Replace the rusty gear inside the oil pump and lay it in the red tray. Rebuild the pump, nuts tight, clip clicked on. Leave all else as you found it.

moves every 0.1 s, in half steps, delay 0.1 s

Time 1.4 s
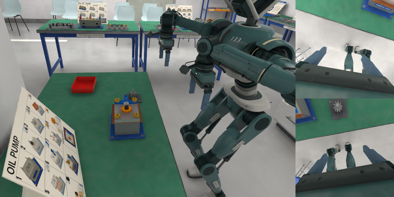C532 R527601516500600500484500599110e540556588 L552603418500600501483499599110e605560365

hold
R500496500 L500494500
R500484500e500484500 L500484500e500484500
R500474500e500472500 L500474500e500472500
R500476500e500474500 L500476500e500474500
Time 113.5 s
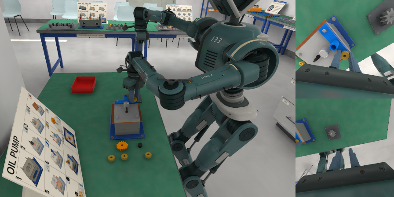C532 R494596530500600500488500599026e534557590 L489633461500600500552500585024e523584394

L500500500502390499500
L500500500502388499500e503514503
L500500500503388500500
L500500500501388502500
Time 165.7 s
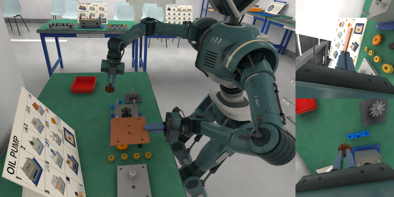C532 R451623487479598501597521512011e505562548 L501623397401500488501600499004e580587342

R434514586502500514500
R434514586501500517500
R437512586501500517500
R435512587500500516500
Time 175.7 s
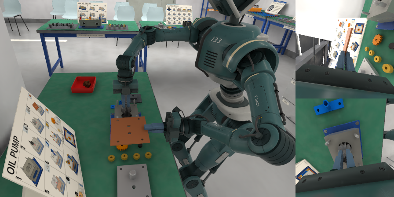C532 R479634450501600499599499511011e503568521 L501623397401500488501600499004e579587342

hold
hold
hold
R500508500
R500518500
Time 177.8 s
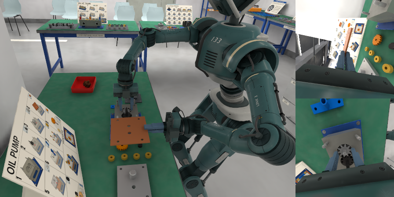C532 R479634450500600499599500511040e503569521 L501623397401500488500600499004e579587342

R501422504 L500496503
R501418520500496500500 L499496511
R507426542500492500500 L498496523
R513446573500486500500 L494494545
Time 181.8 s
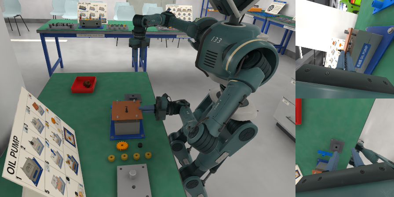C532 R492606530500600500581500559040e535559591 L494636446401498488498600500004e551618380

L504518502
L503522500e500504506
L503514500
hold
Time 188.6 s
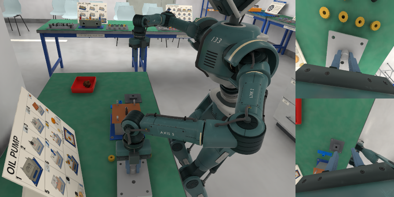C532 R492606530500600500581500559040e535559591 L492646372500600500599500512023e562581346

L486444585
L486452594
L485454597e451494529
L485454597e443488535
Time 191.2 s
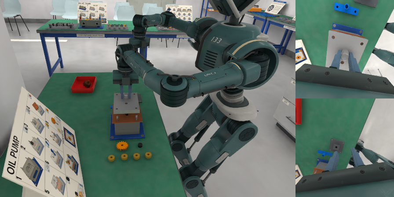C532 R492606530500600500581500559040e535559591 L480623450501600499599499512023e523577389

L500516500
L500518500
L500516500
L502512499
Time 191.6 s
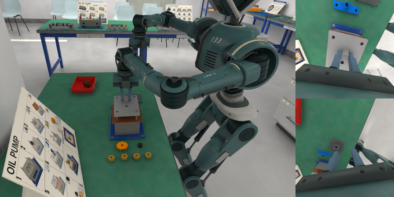C532 R492606530500600500581500559040e535559591 L480627450501600499599499512023e523579389

hold
L500498500
hold
hold
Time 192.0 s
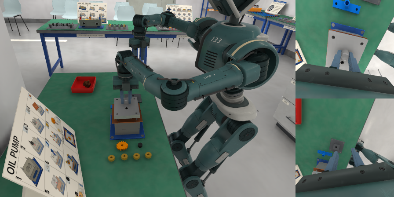C532 R492606530500600500581500559040e535559591 L480629450501600499599499512023e523580389

L502506499
L502516499
L502524499
L500520500
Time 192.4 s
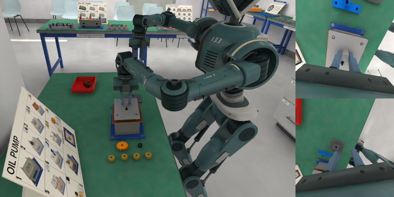C532 R492606530500600500581500559040e535559591 L480633450501600500599499512023e524582389

L500510500
L500500500498500501500
hold
hold
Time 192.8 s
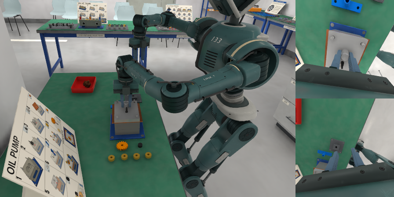C532 R492606530500600500581500559040e535559591 L480634450501600499599499512023e524583389

L500504500500500500510
L500504500500500500509
hold
hold
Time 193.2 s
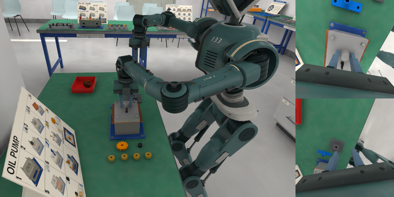C532 R493606530500600500581500559040e535559591 L480635450501600499599499512032e524583389

L500490500
L500474500
L500454500
L500438503
L494444518
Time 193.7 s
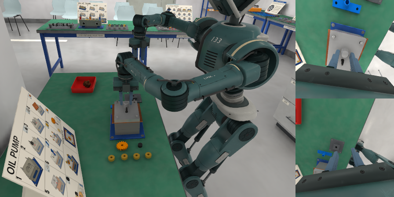C532 R493606530500600500581500559040e535559591 L480627450501600499599499512032e523579389

L488472539e483476538
L481510558
L477544572
L475562582
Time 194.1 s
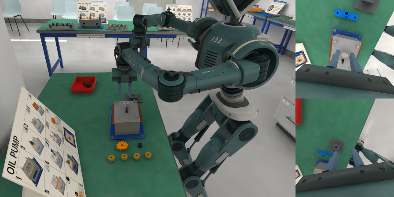C532 R493606530500600500581500559040e535559591 L477624459501600499599499512032e520577401

L475570585501500502500
L475570582
L476566576
L479556565
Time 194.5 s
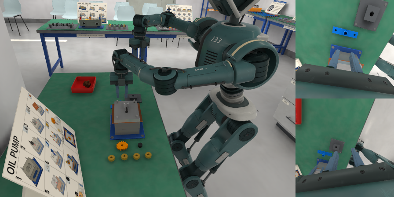C532 R493606530500600500581500559040e535559591 L471641479501600499599499512032e520582422

L486540546
L491522523
L497508508
hold
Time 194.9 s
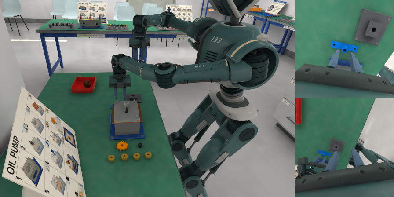C532 R493606530500600500581500559040e535559591 L470646485501600500599499512032e522584432

hold
L500490500
L503480500
L514486501
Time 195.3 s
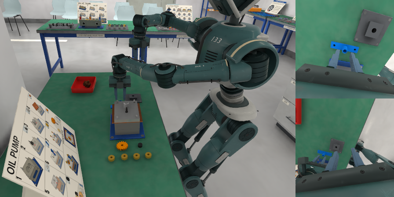C532 R493606530500600500581500559040e535559591 L470645486501600500599499512032e521583431

L523502502501498502500
L523514502501496502500
L521518503
L513512502
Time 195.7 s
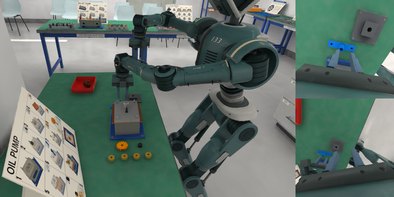C532 R493606530500600500581500559040e535559591 L475646486500600500599500513032e521586427

hold
hold
L500488500e494486500
L497480500
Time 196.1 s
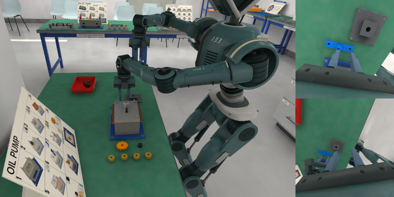C532 R493606530500600500581500559040e535559591 L475646486500600500599500513032e521585426

L485486497
L475506495
L475532498
L483554499
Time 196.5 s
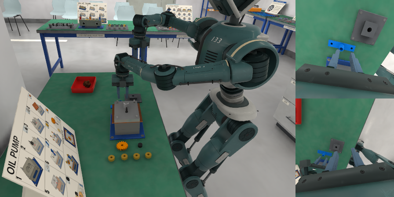C532 R493606530500600500581500559040e535559591 L471647485500600500599500513032e521584430

L494552500
L499538498
L500518500
hold
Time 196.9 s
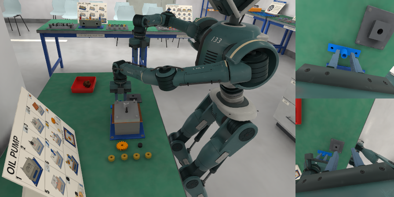C532 R493606530500600500581500559040e535559591 L470655485500600500599500513032e523588433

hold
L499500498500500500468
hold
hold
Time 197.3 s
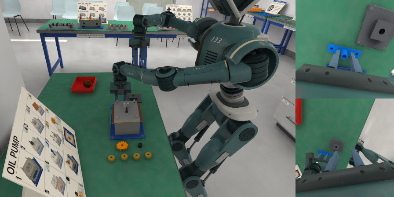C532 R493606530500600500581500559040e535559591 L470655485500600500599500513018e523588433

hold
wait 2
L501498502
L500486500
L500470497
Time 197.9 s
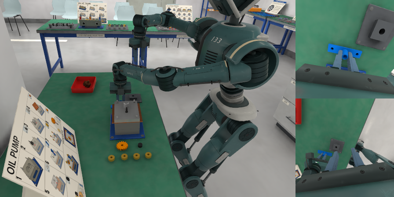C532 R493606530500600500581500559040e535559591 L470654485500600500599500513017e523587433

L507446484
L514426467
L520420446e481472416
L522420434e487468408
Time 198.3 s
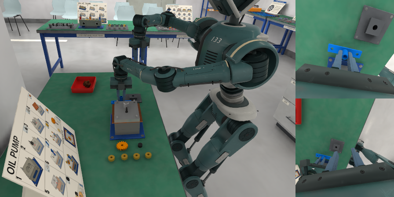C532 R493606530500600500581500559040e535559591 L472642481499600500599501513017e520583419

L526424428
L527428430
L525446437
L519468452
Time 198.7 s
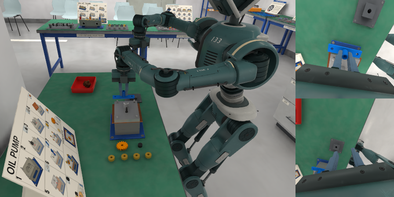C532 R493606530500600500581500559040e535559591 L477625464499600501599501513017e520578401

L511496470499502498500
L505514485
hold
hold
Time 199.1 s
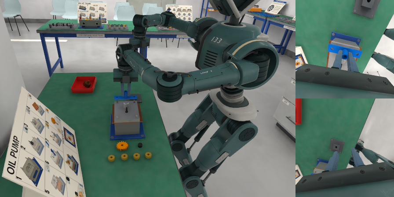C532 R493606530500600500581500559040e535559591 L479626460500600500599500512017e521578397

L500500500
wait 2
L499502498
L499504496
L500508497500498500500
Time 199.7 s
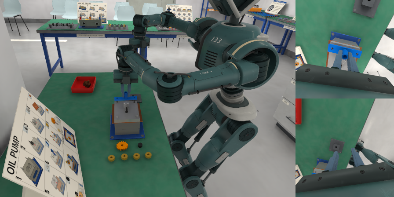C532 R493606530500600500581500559040e535559591 L479627459500600500599500512017e521579397

L500512500
L500510500
hold
hold
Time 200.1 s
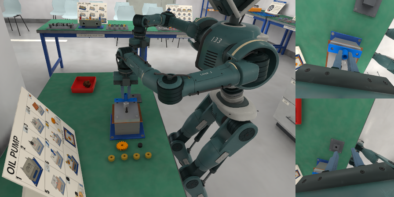C532 R493606530500600500581500559040e535559591 L479628459500600500599500513017e521580397

hold
L500512500
L500522500
L500518500
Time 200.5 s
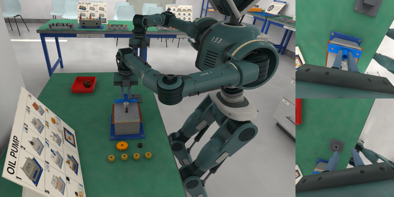C532 R493606530500600500581500559040e535559591 L479631459500600500599500513017e521581397

hold
hold
L500502500500500500523
hold
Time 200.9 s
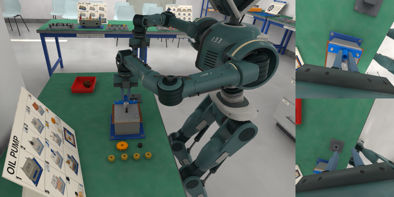C532 R493606530500600500581500559040e535559591 L479632459500600500599500513026e521581397

L500502500
hold
hold
hold
L500492500
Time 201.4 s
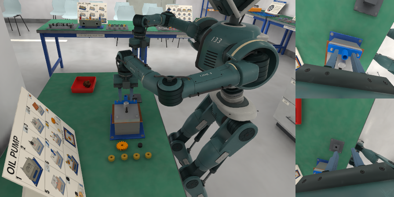C532 R493606530500600500581500559040e535559591 L479632459500600500599500513040e521581397

L500478500
L500456500
L500436500
L504434489500496500500e497464490
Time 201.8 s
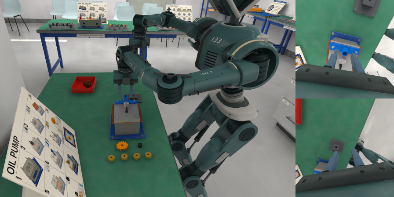C532 R493606530500600500581500559040e535559591 L479621459500600500599500513040e521577397

L513448473500490500500e504470471
L522476449500482500500
L530508430500476500500
L535532418499474498500
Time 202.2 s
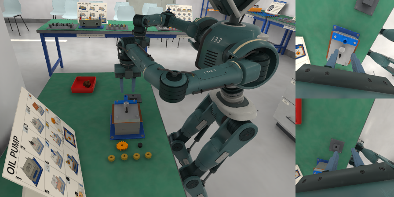C532 R493606530500600500581500559040e535559591 L484618447499600500596501528040e523575386

L538544415499472498500
L539548414502472499500
L538548415502472499500
L538548415499472498500
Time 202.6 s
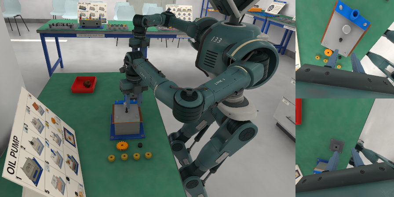C532 R493606530500600500581500559040e535559591 L492628428500600500588500547040e535581369

L536546416499472498500
L538548415500472500500
L538548415500472500500
L536548416500472500500e571502447
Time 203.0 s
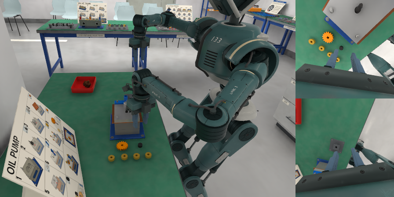C532 R493606530500600500581500559040e535559591 L499637412500600500578500563040e549585355

L535548418500472500500e570498453
L533544427499476498500e561498464
L524538448500484500500e541496478
L514534470500490500500e526502488
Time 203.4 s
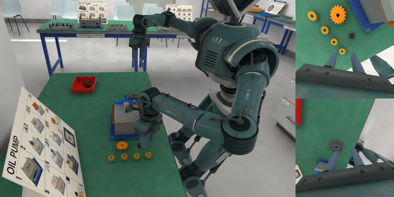C532 R493606530500600500581500559040e535559591 L506647397500600500566500575040e562584347

L505530488
L500522497
hold
hold
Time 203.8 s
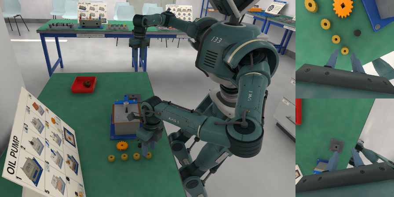C532 R493606530500600500581500559040e535559591 L507652395500600500564500577040e564586347

hold
L500508500500506500500
L500520500500510500500
L500532500500508500500
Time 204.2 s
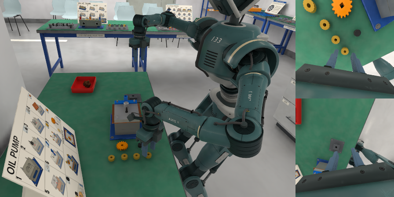C532 R493606530500600500581500559040e535559591 L506655395500600500568500574040e563586347

L500536500500504500500
L500524500
L500508500
hold
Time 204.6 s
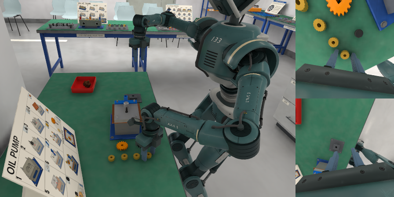C532 R493606530500600500581500559040e535559591 L506659395500600500568500573040e563588348

hold
L500500500500500500460
hold
hold
hold
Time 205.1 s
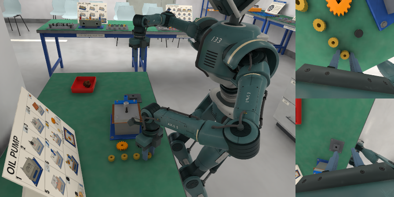C532 R493606530500600500581500559040e535559591 L506659395500600500568500573025e563588348

hold
hold
L500498500
L500488500
L500474503500496500500
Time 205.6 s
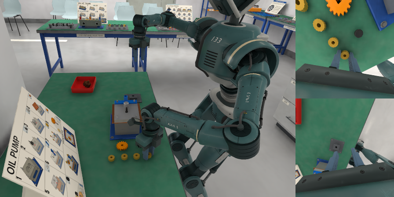C532 R493606530500600500581500559040e535559591 L506657395500600500568500573024e563588348

L495452515500476500500
L488436529500450500500
L482436544502426499500
L479442555502406499500e454496523
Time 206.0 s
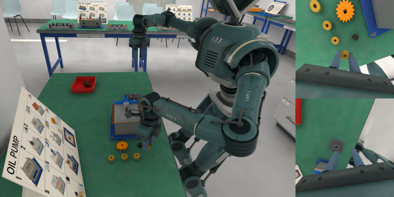C532 R493606530500600500581500559040e535559591 L504644402500600500531500595024e559587349

L478448558500398500500e449500530
L477450559500396500500e450504534
L478452558502398499500
L477452559503396500500
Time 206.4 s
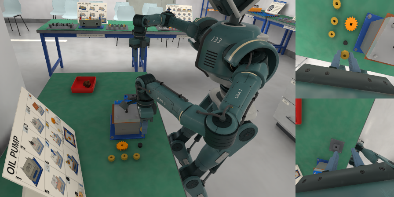C532 R493606530500600500581500559040e535559591 L500635414500600500465500594024e548587357

L477452559501396502500
L478454558500398500500e448484544
L480464554502404499500e455474536
Re503494500 L482478547500416500500e465486536
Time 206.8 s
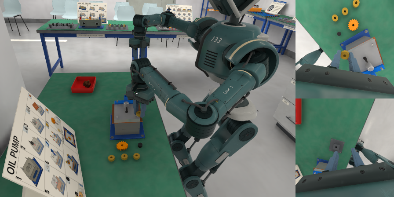C532 R493606530500600500581500559040e535559591 L495625426500600500410500544024e538585366

L486504533501440502500e479506528
L491528521501464502500
L497536508500482500500
L498530501500494500500
